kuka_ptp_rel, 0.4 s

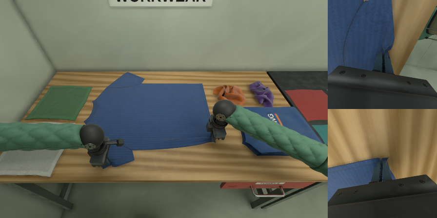R joints 29 52 -52 124 54 -96 -32, 557 -241 814, 0 0 -100, -100 -1 0, 4. L joints 67 64 -106 137 55 -73 -10, 437 252 814, 0 -1 -100, -100 0 0, 4. Torso joints 747. Base. Head 0 48. Camera 137 1 1505, 66 0 -75, 0 -100 0

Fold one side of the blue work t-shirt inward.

R: PTP_REL {A1 0.10, A2 -0.06, A3 0.02, A4 -0.18, A5 0.05, A6 0.00, A7 -0.12}
R: GRIP(3.2)
L: PTP_REL {A1 0.04, A2 -0.07, A3 0.06, A4 -0.12, A5 0.12, A6 0.00, A7 -0.08}
L: GRIP(2.8)
